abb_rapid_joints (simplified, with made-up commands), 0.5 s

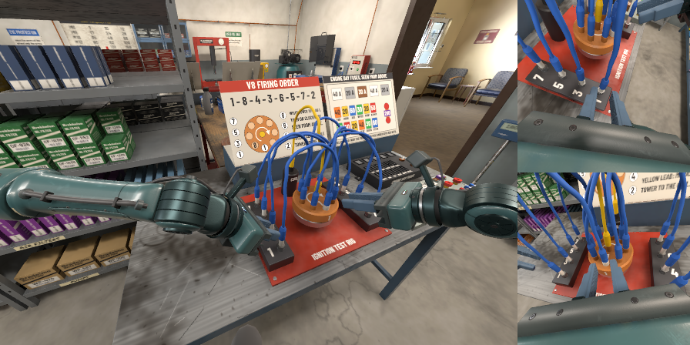R joints 92 93 -96 136 80 -28 8, 428 -241 1047, 68 54 -50, 62 -78 0, 23. L joints 94 34 -94 131 59 -52 48, 376 -41 1018, 34 -62 -71, -87 -49 1, 23. Torso joints 393. Base. Camera 118 -5 1341, 83 -4 -55, -5 -100 0
T_ROB_R: MoveAbsJ [92.5,93.3,-96.3,135.6,79.6,-27.8,8.4], v10, fine, tool0;
T_ROB_R: g_MoveTo 23.3;
T_ROB_L: MoveAbsJ [93.8,34.3,-94.4,130.8,59.4,-51.7,48.1], v10, fine, tool0;
T_ROB_L: g_MoveTo 23.2;
Set_torso [393.4];
Set_base [0.0,0.0,0.0];

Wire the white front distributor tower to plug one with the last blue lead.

T_ROB_R: MoveAbsJ [97.4,94.5,-90.9,134.0,93.7,-50.8,0.7], v100, fine, tool0;
T_ROB_R: g_MoveTo 60.2;
T_ROB_L: MoveAbsJ [97.0,40.4,-94.1,134.5,64.3,-50.6,45.2], v80, fine, tool0;
T_ROB_L: g_MoveTo 60.2;
Set_torso [394.3];
Set_base [-0.1,0.1,0.0];
